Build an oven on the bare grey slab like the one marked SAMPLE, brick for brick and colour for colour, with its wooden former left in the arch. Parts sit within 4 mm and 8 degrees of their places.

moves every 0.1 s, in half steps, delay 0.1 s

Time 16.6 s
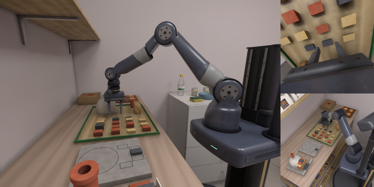C513 R462571438500600500401500483052e530468417

hold
hold
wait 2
R503498497
hold
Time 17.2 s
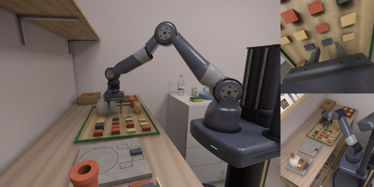C513 R462571437500600500401500483052e531468416

hold
hold
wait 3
R500512500
R500524500
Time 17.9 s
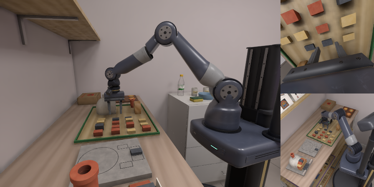C513 R462572437500600500401500483052e530468416

R502532500
R502534500
R502528500
R502516500
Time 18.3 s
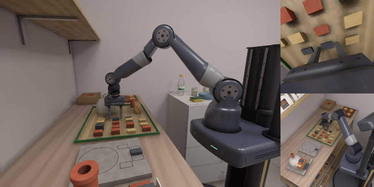C513 R462579437500600500401500483052e528471417

R502506500
hold
hold
R502498500500500500484
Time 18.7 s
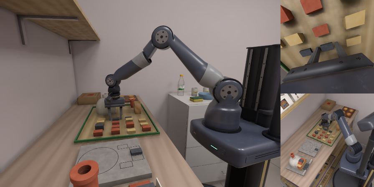C513 R462580437500600500401500483052e527472417

hold
hold
R502500500500500500494
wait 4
R505482493
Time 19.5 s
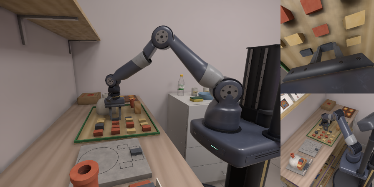C513 R462580437500600500401500483039e527472417

R508464482
R519454455500498502500
R529456428
R537468410500498500500
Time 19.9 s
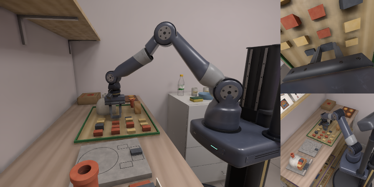C513 R464573430499600500402499482039e533464411

R540480405500498498500
R540488403
R540492401498498500500
R540494401498496500500
